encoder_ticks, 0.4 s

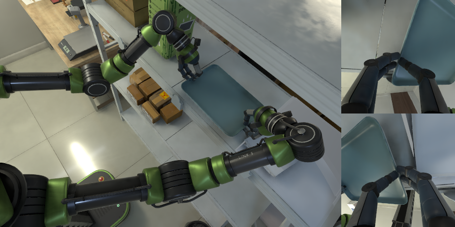R joints 28 71 54 -113 112 -68, 739 -404 673, 18 29 -94, -25 -91 -33, 0, tips 0 -7 144, 12 4 146, -12 10 145. L joints -20 65 68 43 -90 137, 728 -124 672, 15 -27 -95, 18 -94 29, 0, tips 0 8 144, 12 -4 145, -12 -9 146. Torso joints 836. Camera 300 -444 1288, 36 34 -87, 77 -64 7
2361,2855,2657,766,3322,1272,0,0,-7,144,12,4,146,-12,10,145,1821,2784,2824,2537,1023,3605,0,0,8,144,12,-4,145,-12,-9,146,836

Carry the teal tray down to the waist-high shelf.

2411,2657,3097,883,3325,1581,0,0,21,126,12,-20,133,-12,-11,134,1844,2721,2983,2642,909,3622,0,0,-19,127,12,17,133,-12,15,134,836
